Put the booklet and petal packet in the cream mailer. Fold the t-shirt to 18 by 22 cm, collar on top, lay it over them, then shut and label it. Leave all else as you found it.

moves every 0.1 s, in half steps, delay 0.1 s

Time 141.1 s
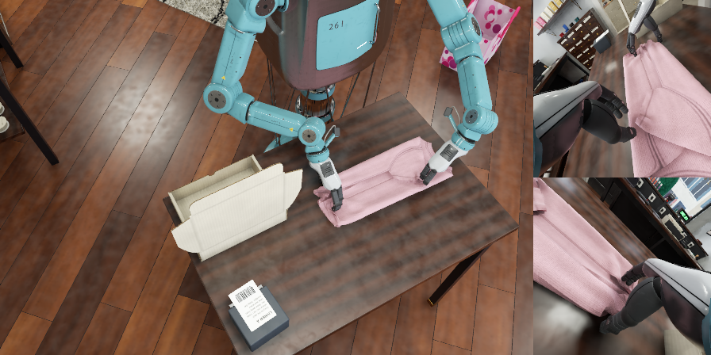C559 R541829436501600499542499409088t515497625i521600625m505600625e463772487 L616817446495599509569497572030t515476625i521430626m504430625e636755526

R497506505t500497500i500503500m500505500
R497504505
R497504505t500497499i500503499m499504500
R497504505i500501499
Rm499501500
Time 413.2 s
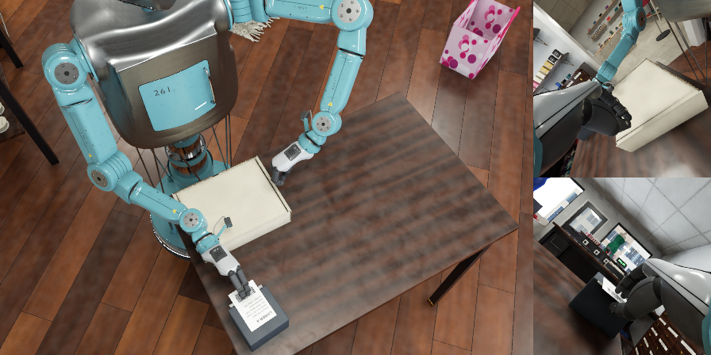C559 R478814354539572443541431441017t515530624i521562625m504563625e386786431 L503802433486598490582518554000t514459623i521449625m504450625e548708495

Rt500502501i500497501m500495500
Rt500503500i500496500m500495500
Rt500504500i500495500m500501500
Rt500505500i500494500m500501500
Rt500503499i500498499m500498499
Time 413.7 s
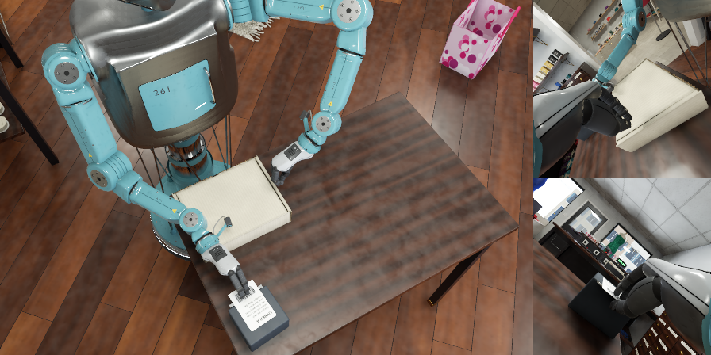C559 R478813354539572443541430441009t515533625i521557626m504559626e386786431 L503802433486598490582518554000t514459623i521449625m504450625e548708495

Rt501507498i500495498m500496499
hold
Rt500507498i499494498m500496499
hold
Rm500496499
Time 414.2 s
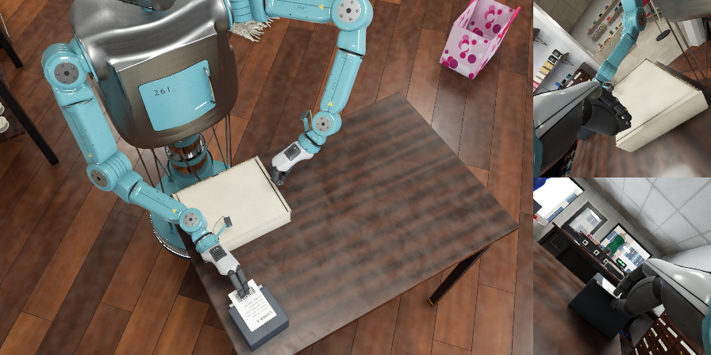C559 R478813354539572442541430441006t515536624i521556626m504558625e386786431 L503802433486598490582518554000t514459623i521449625m504450625e548708495

Rm500496499
Rt501506499i500494498m500495499
Rt501507498m500495498
Rt501508498i500493498
Rt501508497i500492497m500495497
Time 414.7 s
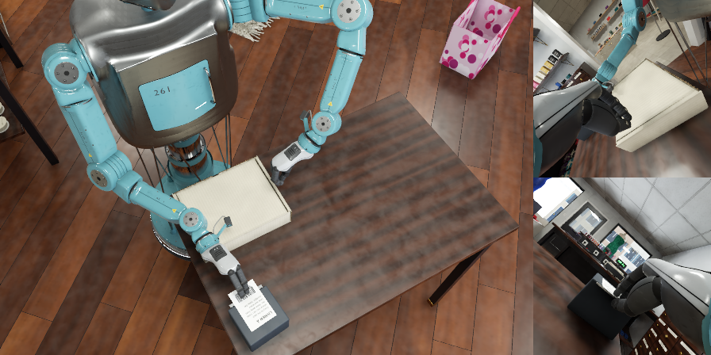C559 R478813354539571442541430441004t515537624i521555625m504557626e386786431 L503802433486598490582518554000t514459623i521449625m504450625e548708495

Rt501509497i499492497m500494497
Rt501509497i499491496
R500506500
R498502501
R498498501m501494498
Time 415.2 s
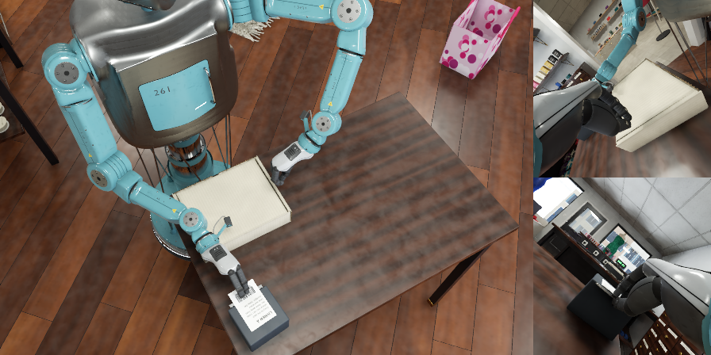C559 R478813354540571442541430442001t515539623i521555625m504556625e386786431 L503802433486598490582518554000t514459623i521449625m504450625e548708495

R498494501
R499488502
R497484505
R497482505
R499482502
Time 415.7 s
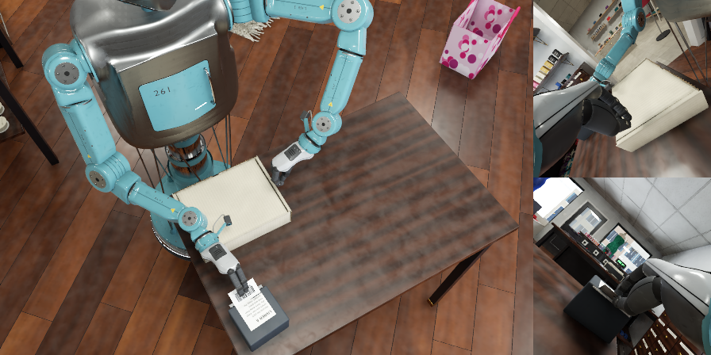C559 R478810354539572442541430441000t516541623i521552624m504553624e384785430 L503802433485598490582518554000t514459623i521449625m504450625e548708495

R499482502t500507498
R499482502
R499482502
R501484502
R499488502
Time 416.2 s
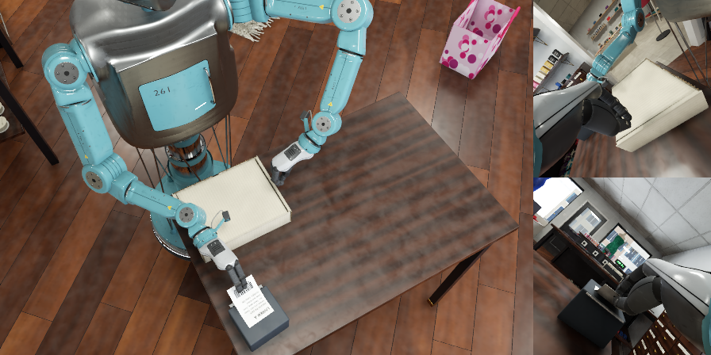C559 R477805355539572443541431441000t515541623i521552624m504553624e382785429 L503802433485598490582518554000t514459623i521449625m504450625e548708495

hold
R500498500
hold
hold
hold
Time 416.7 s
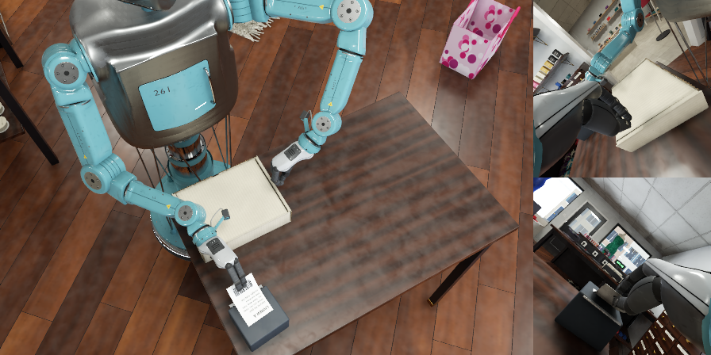C559 R477804355539572443541431441000t515541623i521552624m504553624e382785429 L503802433486598490582518554000t514459623i521449625m504450625e548708495

R498496501
R497492503
R495486505e490498492
R494478508e487498491
R492468510e486498494
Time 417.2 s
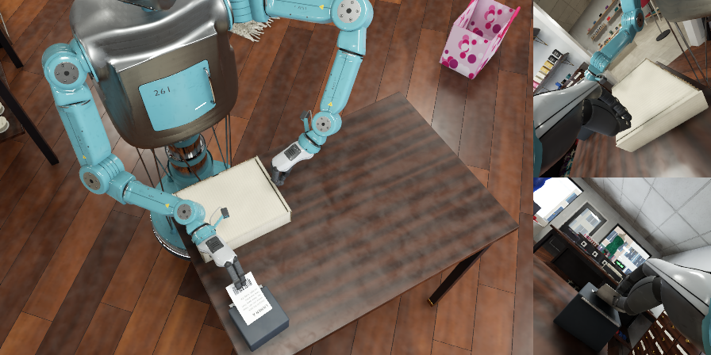C559 R476802356539572443541431441000t515541623i521552624m504553624e381785428 L503802433485598490582518554000t514459623i521449625m504450625e548708495

R489466513e482498495
R487468520499498498500e478498494
R486470525499494498500
R483474529500486500500
R478476535500478500500
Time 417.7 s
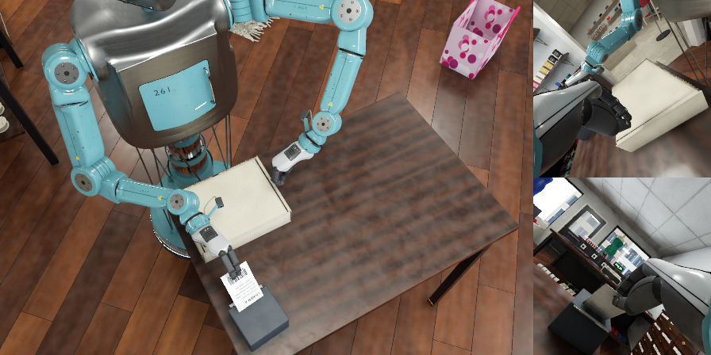C559 R474794361541571443542430442000t515541623i521552624m504553624e375784426 L503802433485598490582518554000t514459623i521449625m504450625e548708495

R478480541500472500500
R479484545500470500500
R479488545500472500500
R479490545500472500500
R479494543502472499500
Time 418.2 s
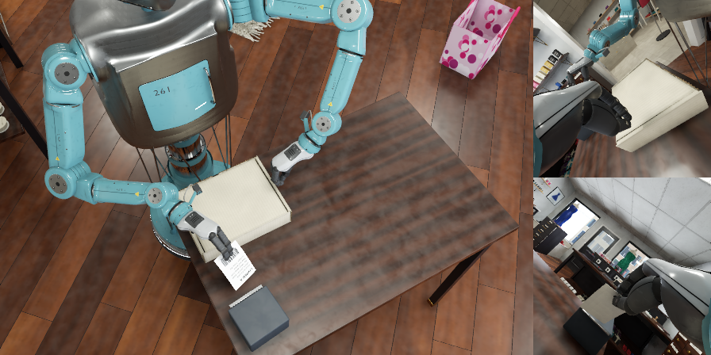C559 R468789372553571454554430453000t515541623i521552624m504553624e359780422 L503802433485598490582518554000t514459623i521449625m504450625e548708495

R481496538502472499500
R485498535500472500500
R488498532500472500500
R490500532500470500500
R490500532500470500500
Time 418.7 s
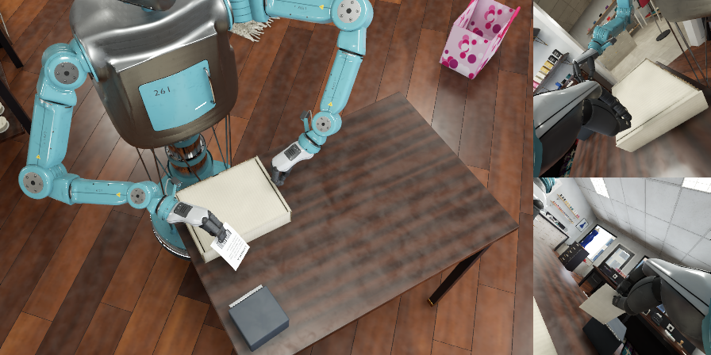C559 R464787383563571469564430468000t515541623i521552624m504553624e347772417 L503802433485598490582518554000t514459623i521449625m504450625e548708495

R489500530500472500500
R491500529500472500500t499507497i500494498m500497498
R493502529501472502500
R495502526501472502500 Lt501499499
R495500528502472499500
